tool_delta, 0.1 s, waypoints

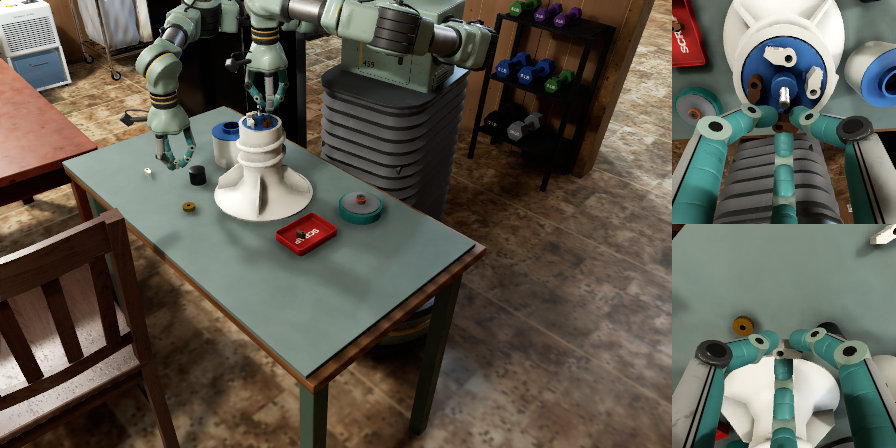R -365 685 1132, 0 100 0, 35 0 94, 13, tips 0 -14 147, 13 7 147, -13 7 147. L -138 550 1176, 0 100 0, -95 0 32, 13, tips 0 14 147, 13 -7 146, -13 -8 146. Base. Camera 1550, 2 61 80, 100 -3 0

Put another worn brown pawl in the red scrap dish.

R438533430499500479487t500503499i497498498m505497498 L511486470500500501487t500498499i499501500m502501500 B500500500
